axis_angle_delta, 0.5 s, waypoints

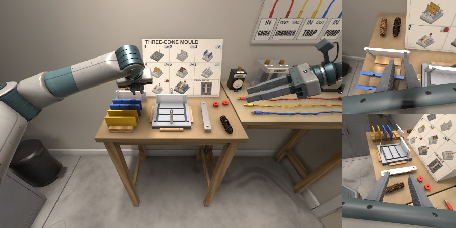R 584 -286 174, 34 74 -58, 91 -42 -1, 50. L 730 155 99, 62 14 -77, 24 -97 2, 24. Base. Head 0 40. Camera 140 -2 458, 76 0 -65, 0 -100 0

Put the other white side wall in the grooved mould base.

right position: 0.0 0.0 0.0
left position: 0.8 1.8 -0.1; rotation: -0.06 0.13 0.99 26.0
base: 0.0 0.0 0.0
head: -0.1 0.1
